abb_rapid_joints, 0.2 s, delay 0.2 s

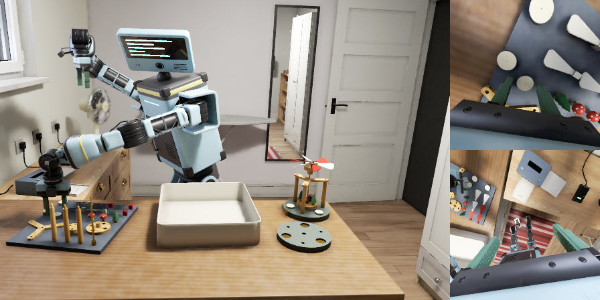R joints 137 28 -77 89 -61 115 -109, 412 -132 490, 0 0 -100, 0 -100 0, 110. L joints 99 17 -106 44 97 -72 93, 633 210 43, 0 0 -100, -91 42 0, 50. Torso joints 474. Base. Camera 864 1630 666, -56 -78 -27, -82 58 3
T_ROB_R: MoveAbsJ [137.4,27.8,-77.3,89.5,-60.9,115.0,-108.8], vmax, fine, tool0;
T_ROB_R: g_MoveTo 110.0;
T_ROB_L: MoveAbsJ [99.3,16.6,-105.6,44.4,97.4,-72.4,92.7], vmax, fine, tool0;
T_ROB_L: g_MoveTo 50.5;
Set_torso [474.4];
Set_base [0.0,0.0,0.0];

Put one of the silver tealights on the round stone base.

T_ROB_L: MoveAbsJ [98.5,16.4,-105.5,43.9,97.0,-71.4,92.7], vmax, fine, tool0;
Set_base [-0.1,-0.1,0.0];
